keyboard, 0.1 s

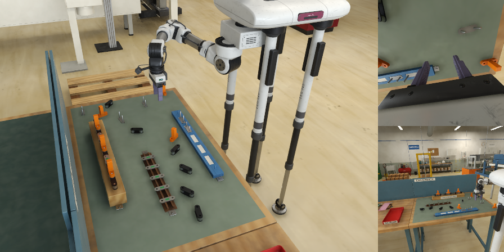R -142 784 1394, 0 100 0, -38 0 92, 58. Base. Camera 1738, 0 57 82, 100 -1 0

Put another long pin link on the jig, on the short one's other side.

> a16 f7 w14
